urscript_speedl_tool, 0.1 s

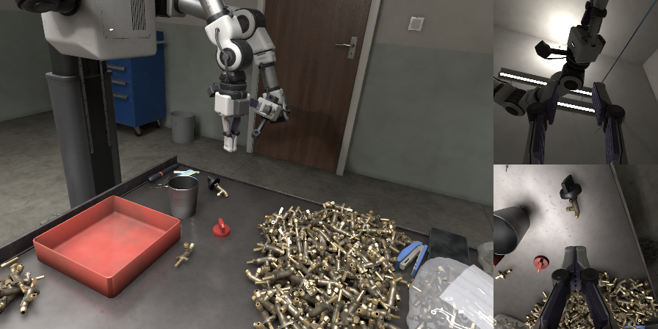R -21 301 767, 0 100 0, 79 0 61, 0. L 42 231 928, -41 -34 -85, 85 21 -49, 40. Camera 459, 3 42 91, 100 -7 0

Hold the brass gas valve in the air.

speedl(in_tool([0.015, -0.002, 0.009, -0.03, 0.02, 0.48]), a=5) # right
rq_move(149) # right
speedl(in_tool([0.000, 0.000, 0.000, 0.00, 0.00, 0.00]), a=5) # left
rq_move(149) # left
